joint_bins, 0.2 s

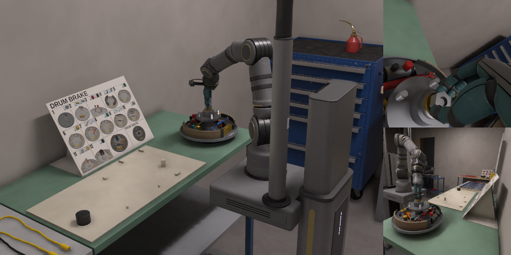R joints 44 13 19 107 -38 35 58, 463 -247 1005, 0 3 -100, 53 -85 -3, 17, tips 14 26 104, 21 54 106, 5 56 106. Torso joints 548. Base. Camera -597 1320 1689, 55 -74 -38, -81 -58 -3

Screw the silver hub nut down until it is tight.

110 154 126 92 124 193 198 6 128 128 128 128 128 128 128 128 128 128 128 128 128
